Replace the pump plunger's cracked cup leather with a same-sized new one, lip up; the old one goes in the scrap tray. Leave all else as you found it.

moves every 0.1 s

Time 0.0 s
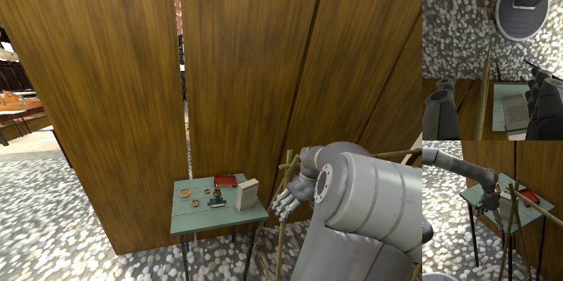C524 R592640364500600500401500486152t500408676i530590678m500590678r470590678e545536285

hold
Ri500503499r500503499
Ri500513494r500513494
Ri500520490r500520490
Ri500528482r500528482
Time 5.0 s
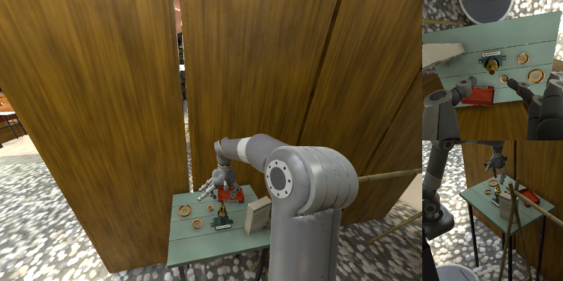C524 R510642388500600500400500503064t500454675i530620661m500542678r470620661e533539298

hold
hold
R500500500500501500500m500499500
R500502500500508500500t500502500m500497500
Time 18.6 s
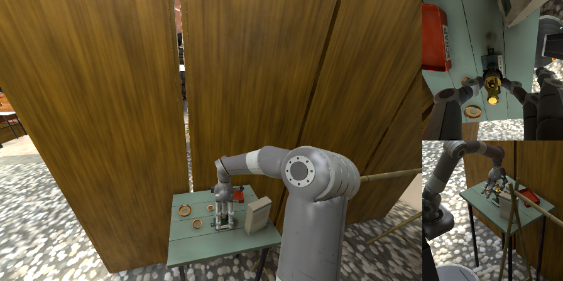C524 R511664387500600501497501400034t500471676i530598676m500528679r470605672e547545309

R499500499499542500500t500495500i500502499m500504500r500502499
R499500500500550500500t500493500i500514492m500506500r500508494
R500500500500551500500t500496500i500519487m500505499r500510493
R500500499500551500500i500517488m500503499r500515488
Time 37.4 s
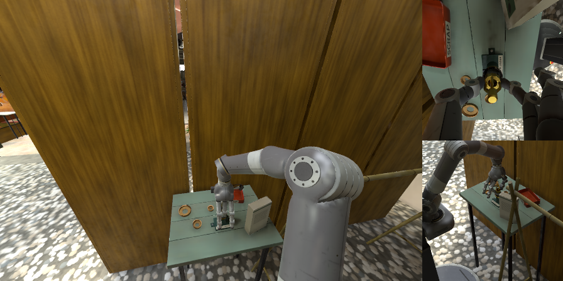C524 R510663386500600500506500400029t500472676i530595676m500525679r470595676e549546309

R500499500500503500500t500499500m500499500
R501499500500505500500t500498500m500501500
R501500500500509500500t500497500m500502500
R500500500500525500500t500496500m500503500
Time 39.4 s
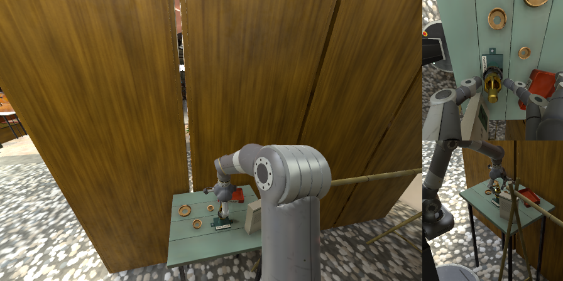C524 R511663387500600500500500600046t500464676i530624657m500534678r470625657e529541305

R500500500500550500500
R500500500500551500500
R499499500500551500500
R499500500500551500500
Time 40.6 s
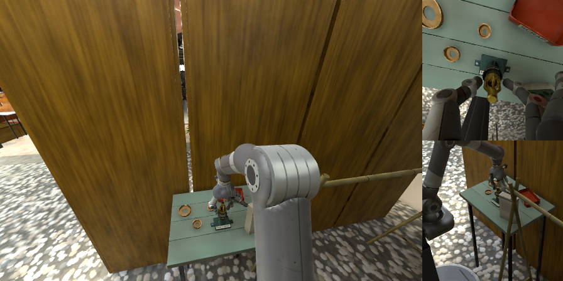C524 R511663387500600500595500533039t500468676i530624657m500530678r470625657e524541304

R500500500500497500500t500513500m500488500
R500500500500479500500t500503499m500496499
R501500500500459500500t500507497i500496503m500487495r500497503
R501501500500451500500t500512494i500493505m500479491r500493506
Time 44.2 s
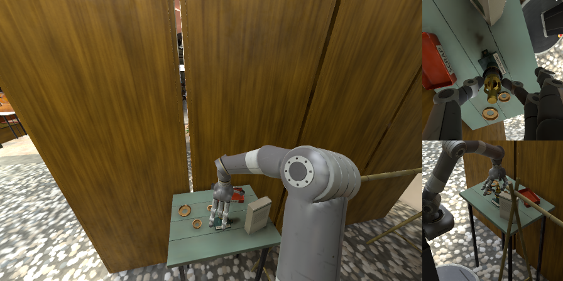C524 R511663387500600500457500410038t500468676i530596676m500530678r470605672e546545308

R500499500500551500500t500495500i500520487m500505500r500515489
R500499500500551500500i500520487r500511492
R500500500500551500500i500516489r500506495
R500500500500551500500i500510493r500507494
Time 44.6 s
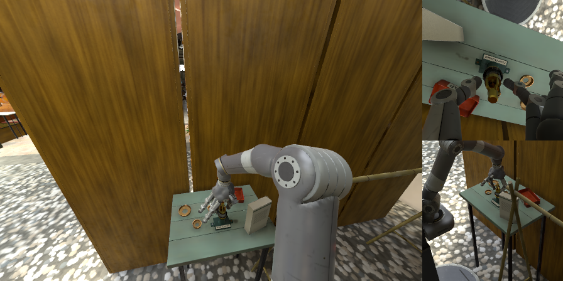C524 R511663387500600501405500468046t500464676i530620661m500534678r470617664e540543307

R500500500500551500500i500507495m500499500r500508493
R500500500500550500500
R500500500500550500500
R500500500500551500500i500502498
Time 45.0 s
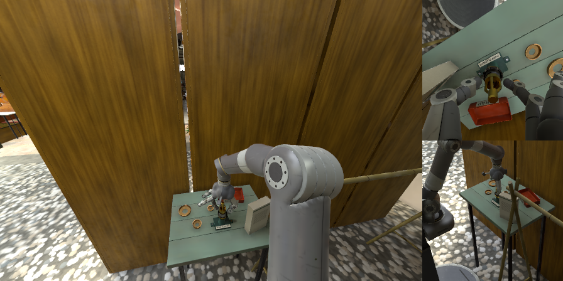C524 R511663387500600500411500545046t500464676i530623659m500533678r470624657e535542306

R500500500500551500500i500502498
R500499500500551500500
R500499500500550500500
R500500499500550501500i500503497e496499498
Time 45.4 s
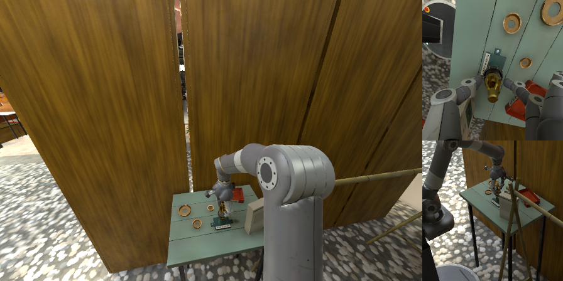C524 R511663387500600500469500595046t500464676i530623659m500533678r470625657e531541305

R500500500501551500500
R501500500500551500500
R499500500500551500500
R500500500500551500500
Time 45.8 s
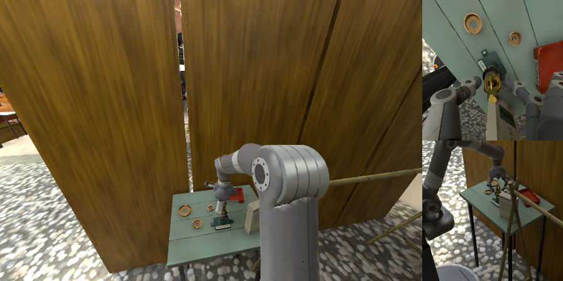C524 R510663387500600500547500588046t500464676i530623659m500533678r470625657e528541305

R500500500500551500500
R500500499500551500500
R500500500500547500500
R500500500500528500500
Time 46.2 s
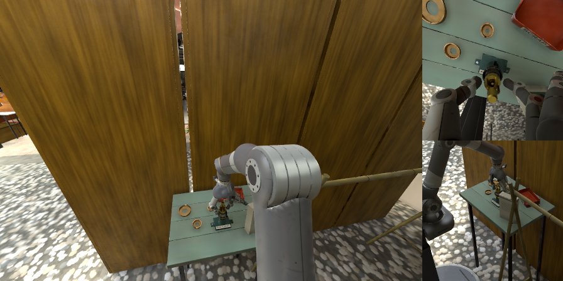C524 R511663387500600500594500534046t500464676i530623659m500533678r470625657e525541304

R500500500500509500500
hold
hold
R500499500500498500500t500506500i500502498m500495500
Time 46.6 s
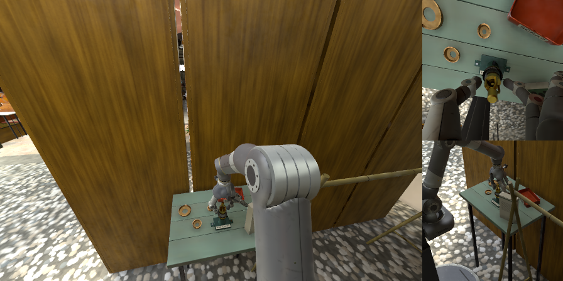C524 R510663387500600500595500532045t500464676i530623659m500533678r470625657e524541304

Rt500513500m500487500
Rt500513500
R500500500501497500500t500513499m500488499
R500500500501479500500t500505498i500502498m500492497r500498502
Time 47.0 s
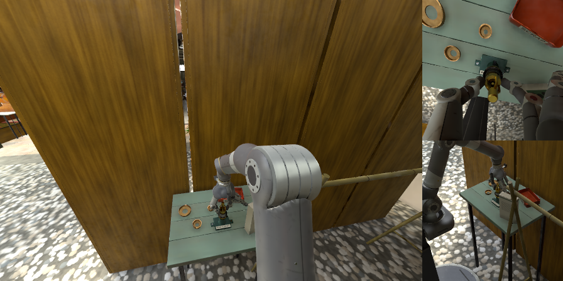C524 R510662387500600501592500539031t500472677i530622660m500527680r470625657e525541304

R501501500500459499500t500509495i500498501m500484493r500493506
R501501501499451499500t500513494i500494505m500477490
R500500500499450500500t500514494i500493506r500493506
R500499500500450500500t500517495i500494504m500477492r500492506e511500502
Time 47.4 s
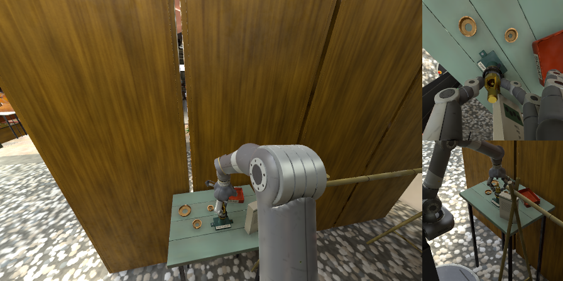C524 R511663387501600500541500591030t500472676i530614666m500525678r470618663e527541304

R500499500500450500500i500495504r500492506
R500499500500449500500t500516495i500495503r500492506
R500499500500449500500i500494504r500492505
R500499500500450500500
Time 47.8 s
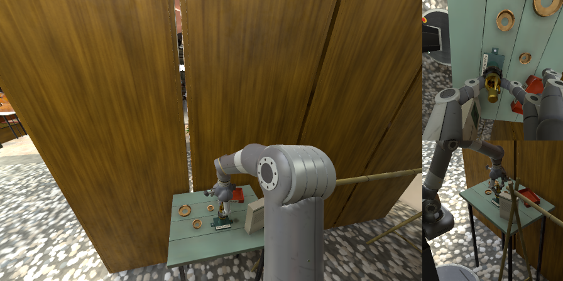C524 R511663387500600501464499593030t500472676i530607671m500525678r470607671e531541305

R500499500499450500500i500495503r500498501
R500499500499450500500r500496502
R500499500500450500500r500495503
R500499499500449500500
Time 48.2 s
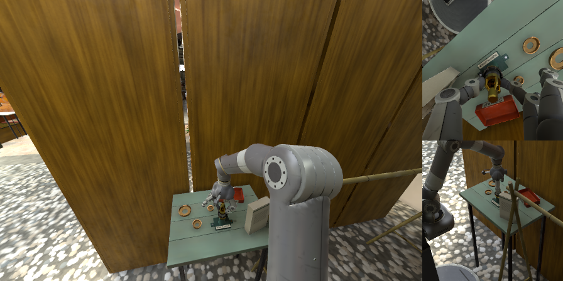C524 R510663387500600501409500540030t500472676i530603673m500526678r470602673e535542306

R500499499500449500500i500498501r500496502
R500499500500450500500
R500499499500450499500e512503503
R500499499500450499500i500498501r500498501
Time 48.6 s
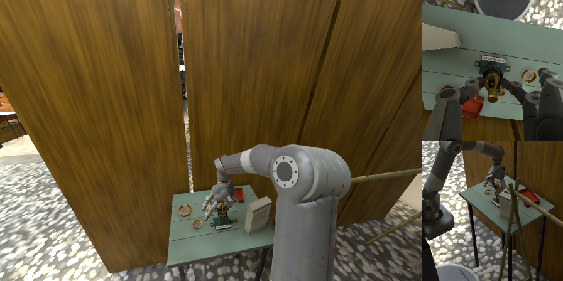C524 R510663387500600501407500464030t500472676i530602674m500526678r470599675e540543307

R500499499500450500500
R501499499500450500500
R501499499500450499500
R500499500500449499500
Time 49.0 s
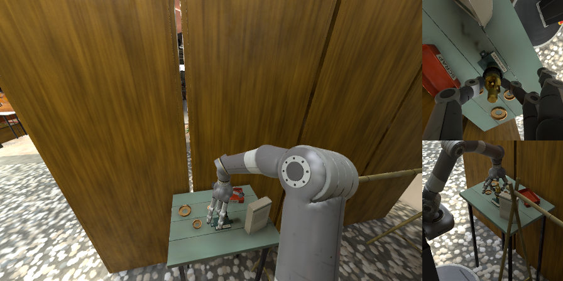C524 R510663387500600501460501408030t500472676i530600674m500526678r470598675e545544308

R501499500500452500500
R501498500500465500500
R500496500500479500500
R500497500500490500500
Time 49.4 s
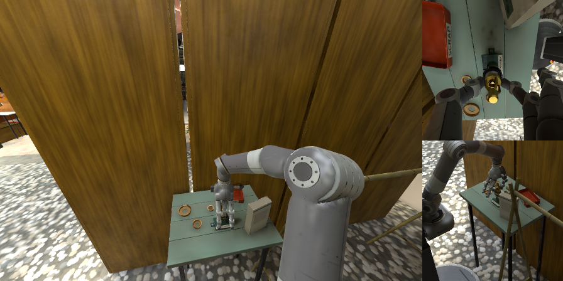C524 R510662387500600501506501400030t500472676i530600674m500526678r470598675e548545308

hold
hold
hold
R500490500e507501498
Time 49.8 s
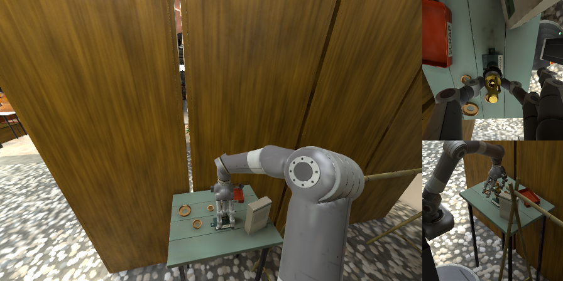C524 R510661387500600500507500400030t500472676i530600674m500526678r470598675e549545308

R500480499e512500494
R497473495e510497490
R491472490500501500500e506496488
R483493481500502500500e500496491
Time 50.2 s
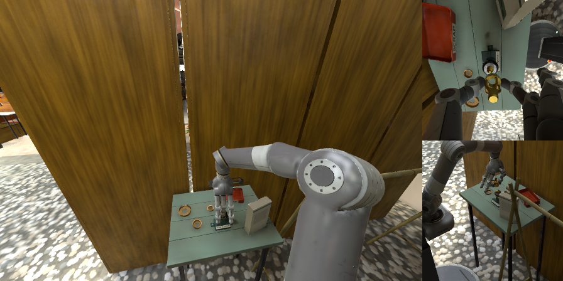C524 R508651384500600501505501400030t500472676i530600674m500526678r470598675e553544304

R476519472499502500500
R473531469500503500500
R473532469500503500500
R474531469500502500500
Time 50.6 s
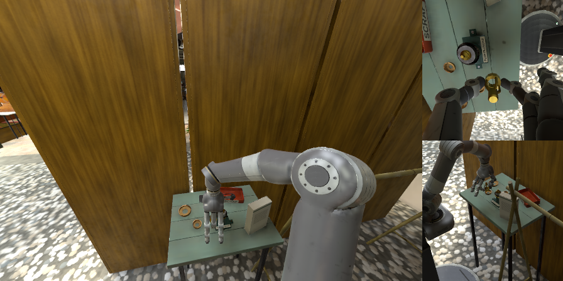C524 R496664370501600501501501400030t500472676i530600674m500526678r470598675e549543304

R475531470500502500500
R480532477500502501500
R487532484
R494526492
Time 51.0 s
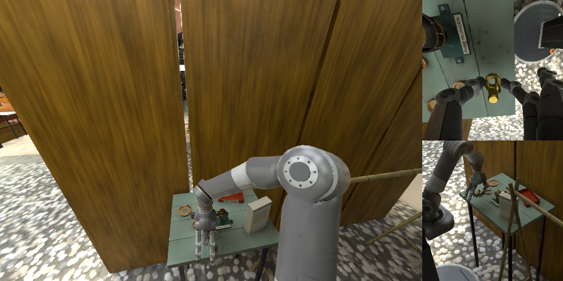C524 R488679361500600501499501400030t500472676i530600674m500526678r470598675e545545310

R498518498500500500500
R500509499
hold
hold
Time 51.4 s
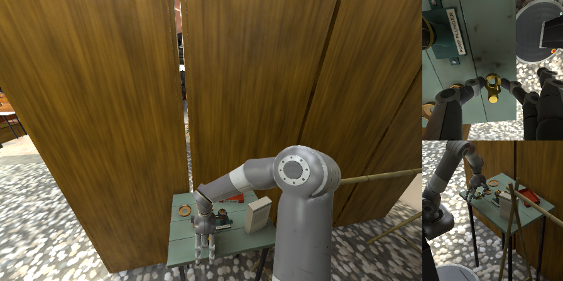C524 R488682361500600501499501400030t500472676i530600674m500526678r470598675e544547313

R500499500
hold
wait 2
R500505500
R499511500499501500500
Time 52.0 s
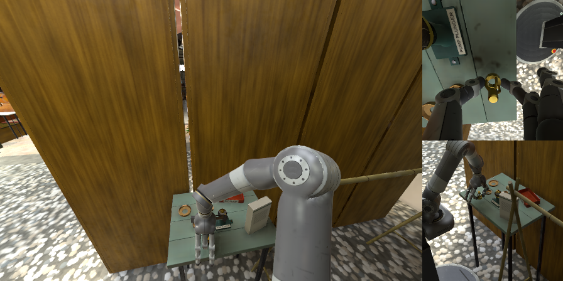C524 R488683361500600501499501400030t500472676i530600674m500526678r470598675e544548314

R499513500
R500512501
R500509500
R500506500
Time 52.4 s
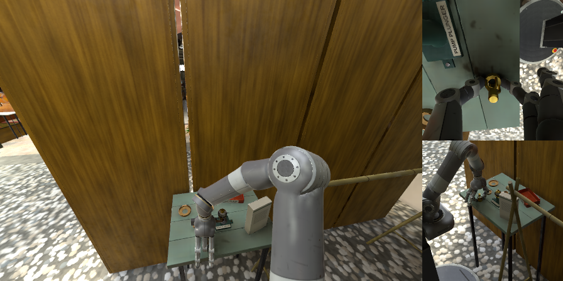C524 R487688361500600500498500400029t500473676i530600674m500526678r470598675e544550318

R500504499
hold
hold
R500502500t500507498i500499500m500488496
R500500500t500501500i500501500m500499500
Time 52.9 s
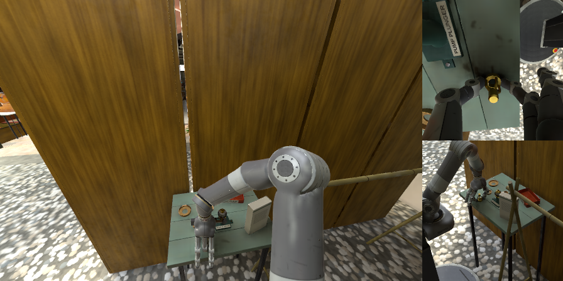C524 R487688361500600500498500400030t500473676i530600674m500526678r470598675e544550318

Rt500498500i500501500m500501500
R500499499t500497500m500502500
R500491499t500496500i500499500m500503500
R500480500t500492500i500506496m500508500r500508496
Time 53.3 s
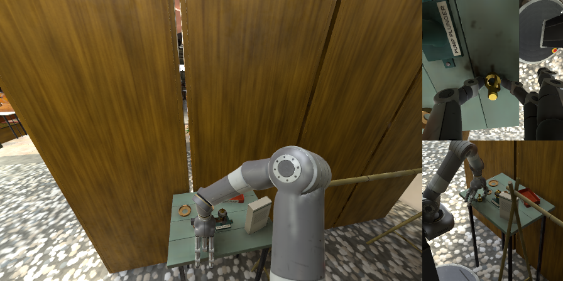C524 R487687360500600500498500400035t500470676i530601674m500528678r470598675e544549317

R501468500t500490500i500515490m500510500r500515491
R501459501i500518487r500520487
R503454504499501500500i500514490r500517488
R507453509499503500500i500511491r500511491
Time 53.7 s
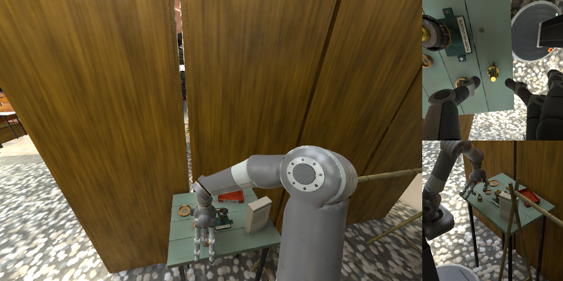C524 R488670362500600500497500400054t500461676i530617663m500538679r470617664e544543305

R518464521499506500500r500507494
R528477533498509500500i500504496r500504496
R533484539498511501500i500502498
R534487539498511500500r500505496
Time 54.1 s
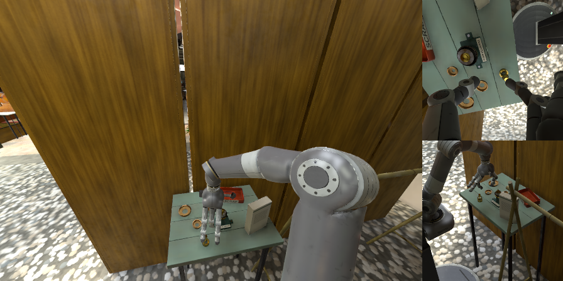C524 R499657374499600498485498401055t500460676i530623658m500538679r470620661e548542302

R532494535499510500500i500501499r500503497
R526503531499508500500r500505496e515514519
R516516519500505499500r500502498
R506527507
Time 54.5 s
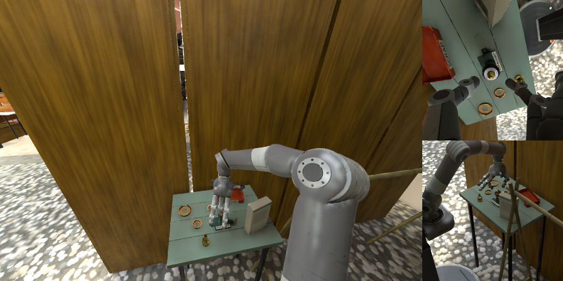C524 R510658387499600496473496404055t500460676i530624657m500538679r470624657e553548310

R500526500
R500520499500500500500
R500511499
hold
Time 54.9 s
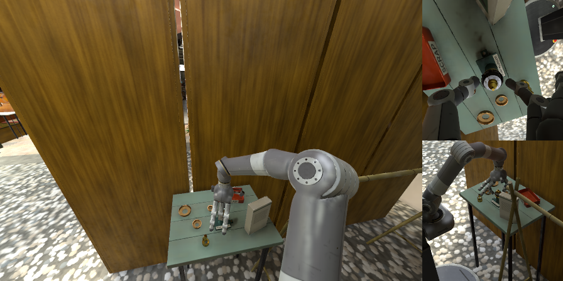C524 R510668387499600496473496404055t500460676i530624657m500538679r470625657e555551315

hold
hold
hold
hold
hold
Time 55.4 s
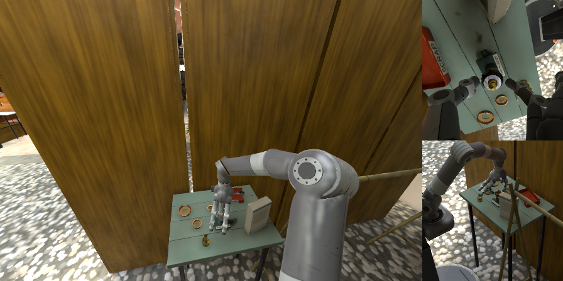C524 R510667387499600496473496404055t500460676i530624657m500538679r470625657e555551315

R500499500501499500500t500509500m500491500
R500499500501498500500t500512500m500487500
R500499500500500500500t500512500m500487500
R499500500500502500500t500513500m500487500
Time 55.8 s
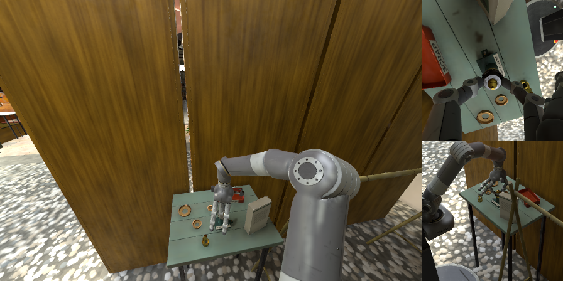C524 R510667387499600497473496404035t500469676i530624657m500528679r470625657e555551314

Rm500499500
R500501500t500505498i500498502m500491497r500498502
Rt500509496i500496504m500482493r500493506
Rt500512494i500493506m500475490
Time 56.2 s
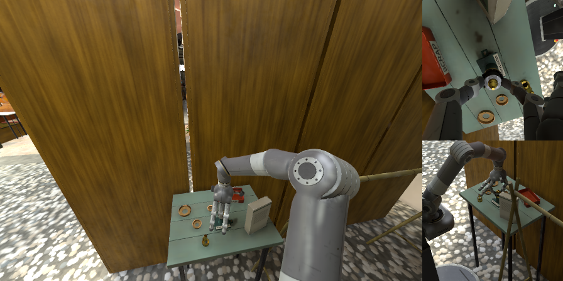C524 R510667387499600497473497404032t500471676i530622659m500527678r470621660e555551314

Rt500512495i500492506m500477491r500492506
Rt500513496i500492506m500476492r500492506
Ri500492506m500477492r500492506
Ri500492505r500492505
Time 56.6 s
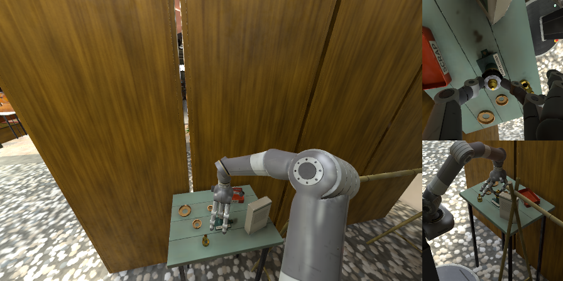C524 R510667387499600497473497404031t500471676i530613666m500526678r470612667e555551314

Ri500492505r500492505
Rt500514496i500492505r500492505
Ri500492505r500492505
R500499500i500492505r500492504
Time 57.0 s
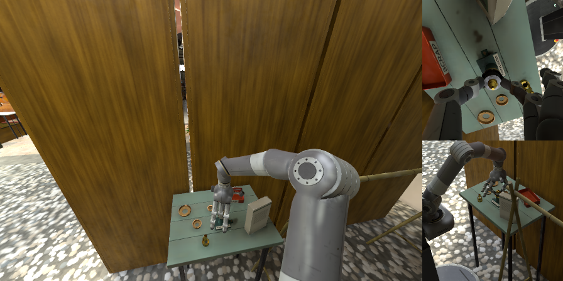C524 R510667387499600497473497404031t500471676i530603672m500526678r470602673e555551314

R500497500i500491504
R500491500
R500484500i500495502r500496502
R499479499
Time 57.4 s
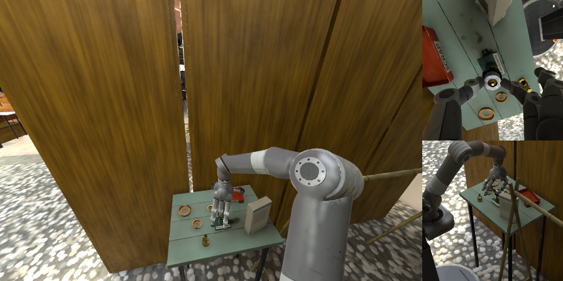C524 R510662387499600497473497404031t500471676i530595676m500526678r470596676e554549312

R499475500
R499473502
R496477505500499500500
R488492517500498500500
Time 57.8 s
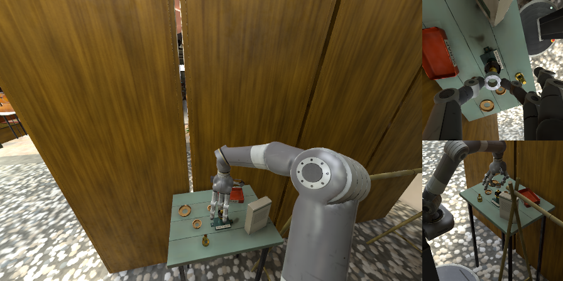C524 R509652389499600497474497404031t500471676i530594676m500526678r470595677e552546309

R479508529500497500500
R474519535500497500500
R473522535500497500500
R473523534500496500500
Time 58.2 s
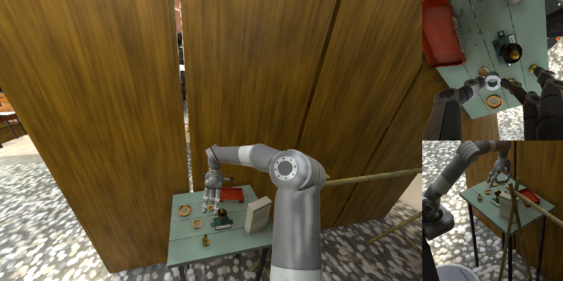C524 R498660404499600496478496402031t500471676i530594676m500526678r470595677e549557325

R474524535501496500500
R474524536501496500500
R474523534501497500500
R477525530502497500500e481532527
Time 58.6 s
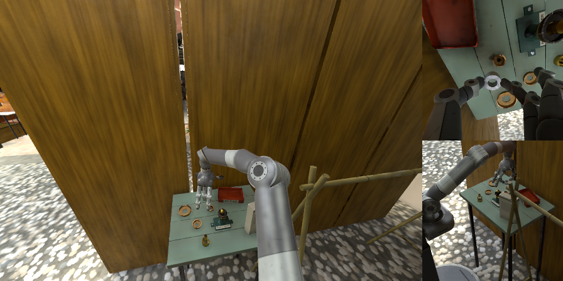C524 R486671419500600496484496401031t500471676i530594676m500526678r470594677e539572341

R483525524502497500500e486529521
R491521514
R497516506
R500509501
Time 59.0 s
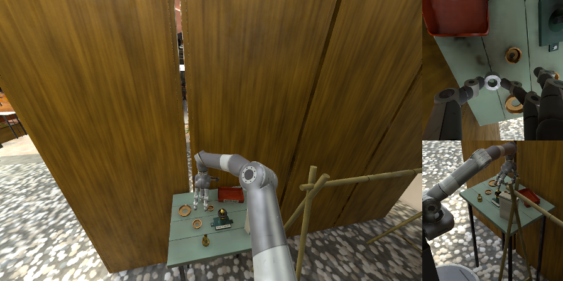C524 R482680425500600496486496401031t500471676i530594676m500526678r470594677e535581348

hold
hold
hold
hold
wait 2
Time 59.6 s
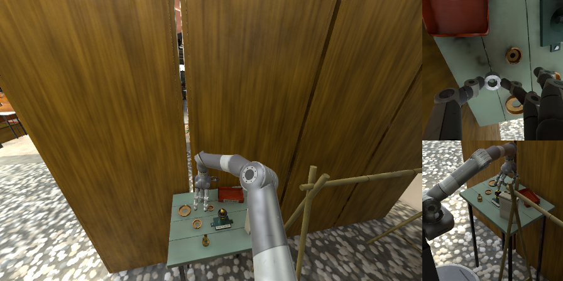C524 R483680425500600497486497401031t500471676i530594676m500526678r470594677e535581348

R500505500
R499511500
R499514500
R500512499499500500500
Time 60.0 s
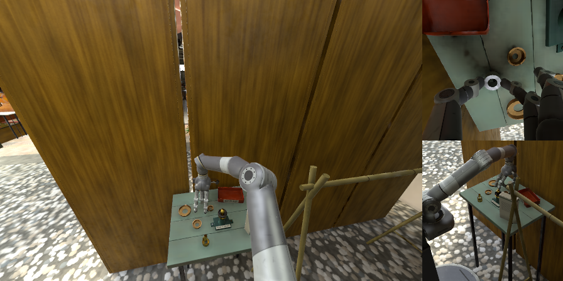C524 R482685425500600497486497401031t500471676i530594676m500526678r470594677e535583349

R500507499
hold
hold
hold
R501500500500498500500t500507498m500488497
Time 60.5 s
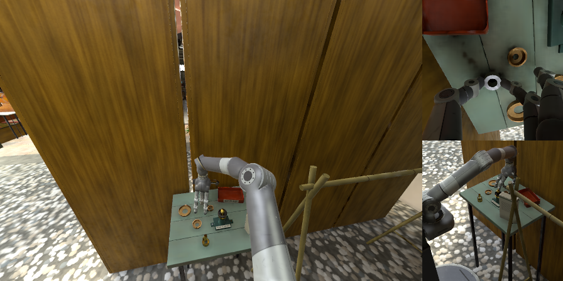C524 R482686424500600496486496401031t500471676i530594676m500526678r470594677e535584350

Rt500499500m500499500
R500499500t500498500m500501500
R500497500500501500500t500497500m500502500
R500490499500502500500t500497500m500503500
